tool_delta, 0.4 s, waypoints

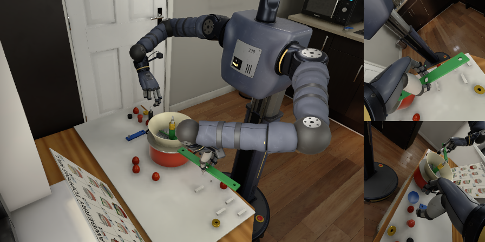R -92 675 1070, 1 100 1, 56 0 -83, 52, tips 15 13 124, 24 80 125, 6 80 125, -10 40 66, -22 39 60. L 130 671 663, 0 100 -1, -67 -1 -74, 23, tips 15 -27 124, 23 -65 126, 6 -65 125, -10 -41 58, -22 -41 52. Camera 827, 4 59 81, 100 -6 0

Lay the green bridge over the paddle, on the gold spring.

R510422561500499468499t500500500r500500500l500500500 L432478443501500496485t502480494i499511497m500511496r500498498l500500499
